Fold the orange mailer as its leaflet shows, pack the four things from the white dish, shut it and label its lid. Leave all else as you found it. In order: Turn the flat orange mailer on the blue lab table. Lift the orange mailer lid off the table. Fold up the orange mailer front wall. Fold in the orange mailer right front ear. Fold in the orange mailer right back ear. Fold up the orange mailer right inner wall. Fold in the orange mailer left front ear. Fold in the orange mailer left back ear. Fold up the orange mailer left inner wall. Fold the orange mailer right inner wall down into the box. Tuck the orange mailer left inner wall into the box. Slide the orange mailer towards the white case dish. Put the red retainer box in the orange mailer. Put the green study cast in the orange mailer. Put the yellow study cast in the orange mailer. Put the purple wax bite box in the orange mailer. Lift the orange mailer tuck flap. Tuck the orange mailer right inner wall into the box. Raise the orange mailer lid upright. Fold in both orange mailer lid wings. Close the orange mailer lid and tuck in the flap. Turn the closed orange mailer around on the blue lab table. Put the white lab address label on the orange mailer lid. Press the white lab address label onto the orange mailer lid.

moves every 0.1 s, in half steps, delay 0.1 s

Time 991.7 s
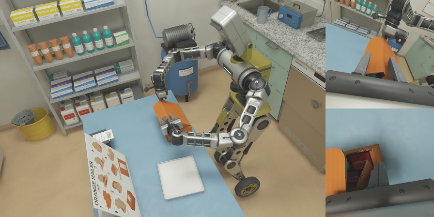C541 R470773560500598482471517594000e496726637 L478750515474519595595485529044e564740456

L519540506505500479500
L515540503
L503536501504500489500
L492534497506500477500
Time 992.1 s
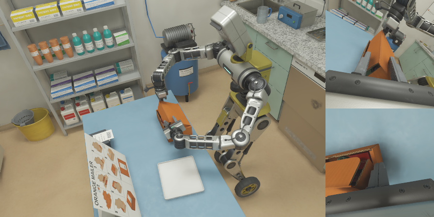C541 R470773560500598482471517594000e496726637 L481758516476519595591471529045e566744457

L487532496509502469500
L484530495508502471500
L482526496499500498500
L482522496489500530500
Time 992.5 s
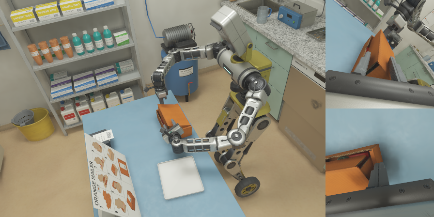C541 R470773560500598482471517594000e496726637 L479763516480517596584453526045e562745460

L484520495482500549500
L487520496482498554500
L490524498484498548500
L495528498486498539500
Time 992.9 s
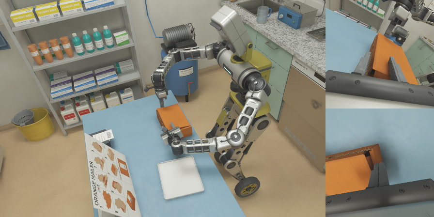C541 R470773560500598482471517594000e496726637 L476768515473520594595488530044e563748461

R499520503 L497520499491500522500
L497510499497500508500
hold
hold
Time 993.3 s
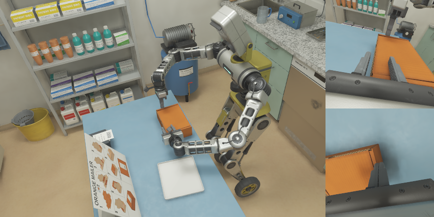C541 R470773560500598482471517594000e496726637 L476770515470520593595503530044e564750461

R499498503 L498486501499500498460
R498478501 L500466500498500496460e503476485
R497466499 L502454499497492490464
R498464496503500501500 L510464497495482478500
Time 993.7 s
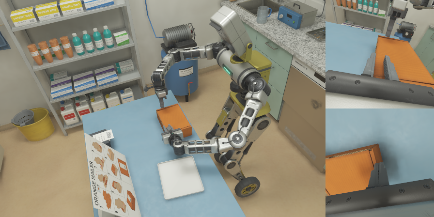C541 R469771561500599483471516594000e496725637 L476767515470520593595503530005e564748460

R496478493 L516480496493470461500
R495490489504500500500 L520492495493460447500
R495494491504500500500 L524498494493456443500
R494496492504500500500 L527500495492454441500
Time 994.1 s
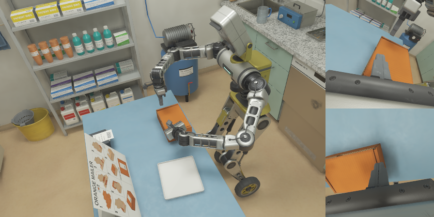C541 R469766559500599486471513595000e495722633 L479762514457537582581476553000e574735449

R494498492504500500500 L529500494492454439500
R495496491505500502500 L530498494492454439500
R495496489505498502500 L530498494492454439500
R493496490504498500500 L532500493492452439500
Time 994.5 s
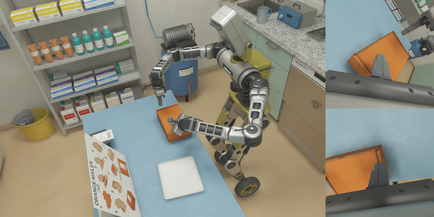C541 R468765557500599489471510595000e494721630 L485762513453559566548455575000e576723446

R494496492504500500500 L533500494492452439500
R495496491504500500500 L536498495492454439500e471444514
R495496491506500499500 L537496497492454439500
R495496491506500499500 L538496496492452439500
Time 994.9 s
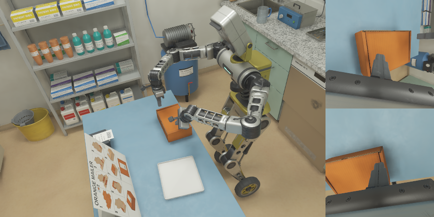C541 R466764555500600493470507595000e494719624 L493761511468584544492451587000e570707448

R493494490504500500500 L538496496492454439500
R495494489504500500500 L538494496490454440500
R495496491504500500500 L539492498490454440500
R495498489504500500500 L539490502491454442500
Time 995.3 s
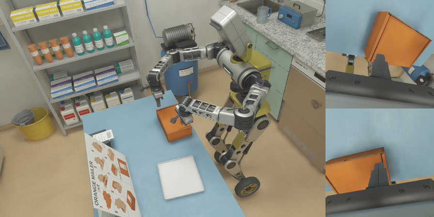C541 R465762553501600497470503595000e494718621 L501760511492594532449468580000e564702452

R493498486 L534494519490458454500
R493500477503498501500 L525500541487460466500
R490504467 L514510571482466487500
R487508457 L503516595479470504500e452464556
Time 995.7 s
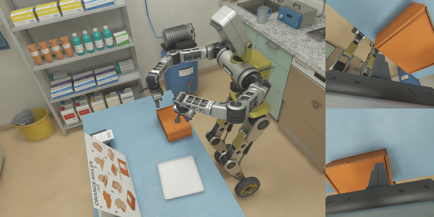C541 R464762550501600499470501595000e494717615 L508759515516595526420497560000e557698458

R485510454 L500520606477472512500
R485510454 L499520608475472513500
R487510453 L499520608475472513500
R487510457 L500518601479474511500
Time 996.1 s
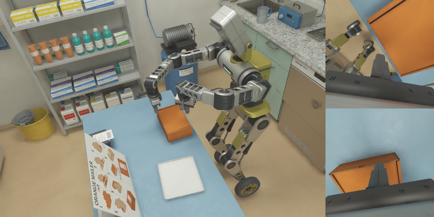C541 R461764539501600500470500595000e497717600 L508764539505599509408501539000e542688480

R493506472 L500510563488484508500
hold
L500500500500498500500
hold
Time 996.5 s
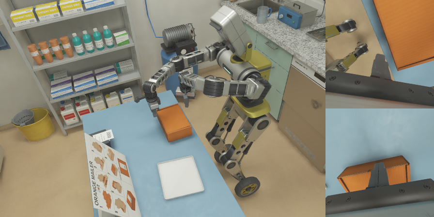C541 R459765534501600500470500595000e498717595 L508765550500600501405500530000e539686489

L500500500
hold
hold
L502498499
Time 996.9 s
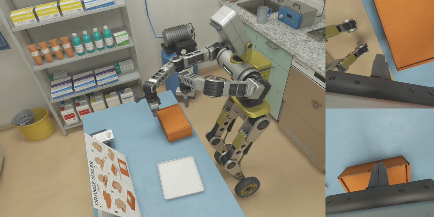C541 R459765534500600500470500595000e498717595 L508765550500600501404500529000e538686489

hold
hold
L499498498
hold
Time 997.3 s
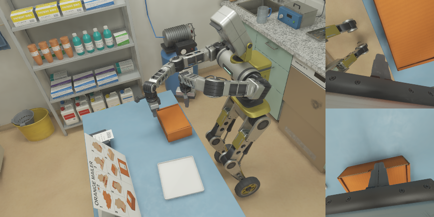C541 R459765534500600500470501595000e498717595 L509765550500600501404500530000e539686489

L500500500
R502516499 L500518500
R504546500 L496546497
R505566502 L494564496
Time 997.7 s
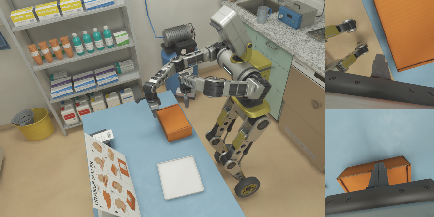C541 R460770534500600500470500595000e498719596 L508769550500600501404500529000e538688489

R507566501 L492564497
R510550502 L493550499
R511530504e496508511 L492532497
R511516504e496504509 L489516496
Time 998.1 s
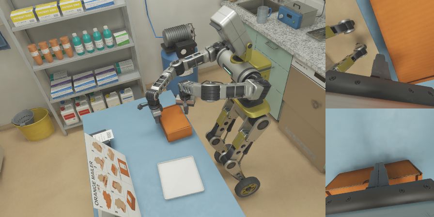C541 R461780535501600500470500595000e498724597 L507780549501600501404500530000e535693490

R511504504e496504511 L488506495
R511502504e496502511 L489502496
hold
R507500501
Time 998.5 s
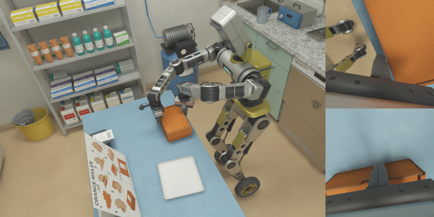C541 R463782535500600499470501595000e498725599 L505781549501600501405501530000e534695490

hold
hold
R507500510502516499500 L499500485501516502500
R506500521502532499500 L504500473501532502500
R507500528499540498500 L504500464499540503500
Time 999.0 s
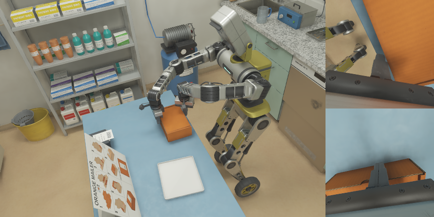C541 R463782537500600500478500598000e497725602 L506781547501600501407500537000e536695488

R513500529499542498500 L502498463499542503500
R516500532501548497500 L500498460498548501500
R521500532502552499500 L498498456500552500500
R524500530500556500500 L493496452501556502500
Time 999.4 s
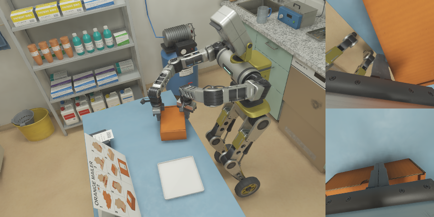C541 R464782544500600500511500599000e495727611 L508782539501600500425500566000e539696480

R528498528499558498500 L489496452501558502500
R531498525499558498500e498504539 L485496454501558502500
R534500523499556498500e498502535 L481498454501558502500
R536498518499556498500 L477498455501558502500
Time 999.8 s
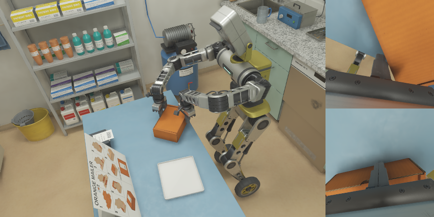C541 R468782550500600500546500589000e495728618 L507782530501600501453500588000e542697474

R539498514501558497500 L472496458501558502500e513502482
R540498509499558498500 L467496461501558502500
R541498506500558500500 L464496464501558502500
R541498502500558500500 L461496468501558502500
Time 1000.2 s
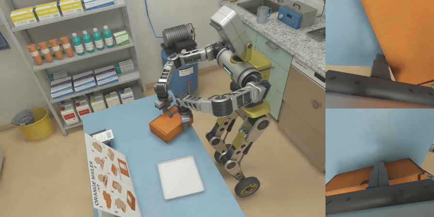C541 R475782554500600500578500562000e495730624 L502782520501600501494499600000e545699469

R543498496499558498500 L459498472501558502500
R543498492499558498500 L459498476501560502500
R544498489500558500500 L457496481501560502500
R546498484500558500500 L455496487501558502500
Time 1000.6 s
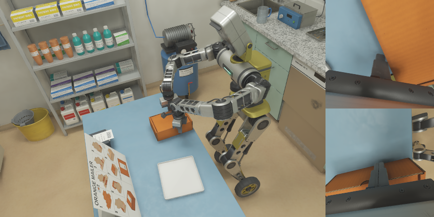C541 R483782555500600500597500524000e496732626 L494782512501600501535499594000e545703468

R543496478500558500500 L455498491501558502500
R539496476499558498500e501506479 L453498497501560502500
R537498472497558499500 L453498501501560502500
R535498467498558501500 L454498507501558502500
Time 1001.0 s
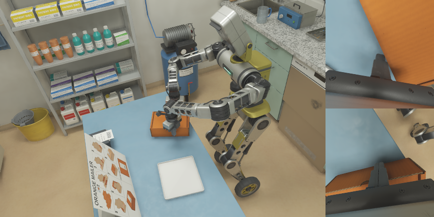C541 R493782552500600500597500477000e496735623 L483782509501600500574499567000e541707473

R531496464500558500500 L454498512501558502500
R527496460500558500500 L455498518503560501500
R522498460500560500500 L458498524503560501500
R517498458498560501500 L463498528500558500500
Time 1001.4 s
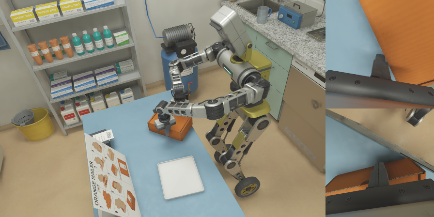C541 R499782546500600500583500444000e497737617 L474782509500600501594500535000e537710478

R510496459498556501500 L464498532500556500500
R504496460498552501500 L469500532502552499500
R501498462498548501500 L475500531502548499500
R498498465500544500500 L481498532500544500500
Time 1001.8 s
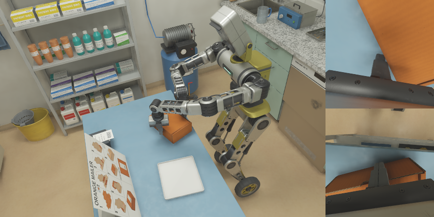C541 R503782537501600500550500414000e499739607 L465782514500600501600500492000e531714491

R498498470501540502500e505494470 L483500529500538500500
R505496484499526503500 L480500517502524499500
R515496499 L478500505
R516498505 L484498499
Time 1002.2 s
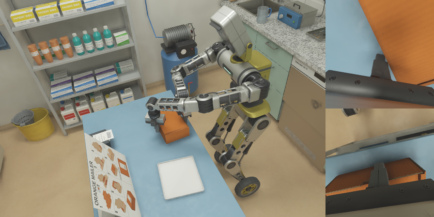C541 R505781532500600500530500405000e500739604 L460782518501600501595500470000e529717501

hold
hold
hold
hold
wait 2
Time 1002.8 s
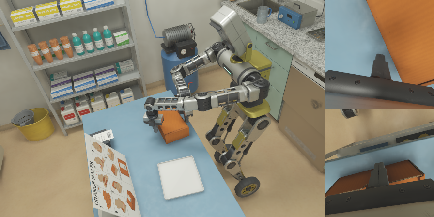C541 R506781533500600500530500405000e500740604 L459781518501600501595500470000e528717502

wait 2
R499452503500494500540e486456503 L498454492500496500534
R497412508500486500540e475410504 L496412484500488500500
R491414518500468500531e476406519 L505414484500472500500
R486444530499446498500e483430529 L518444486500460500500
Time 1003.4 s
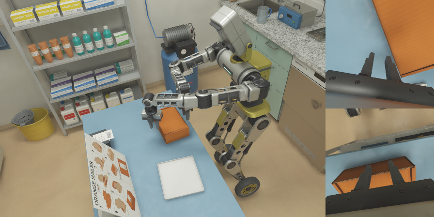C541 R506768535500600500541500409044e496726606 L459768516500600501598500480034e529710500

R481468539499430498500 L528468488500448500500
R480482544500420500500 L534482492500442500500
R479486547500416500500 L537488493499440498500e523474452
R477488548500414500500 L537488493499438498500e522470460
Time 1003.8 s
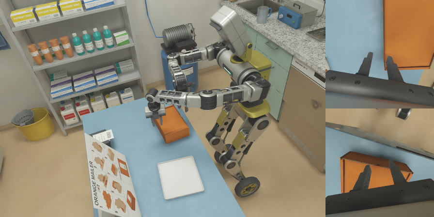C541 R502763543500600499579499439044e494721613 L465763514500600501599500515034e532705491

R476488546500414500500 L537488493502438499500
R476488546500416500500 L538490490502438499500
R478490545501416502500 L538490490499438498500
R477490543501414502500 L537488493501438497500
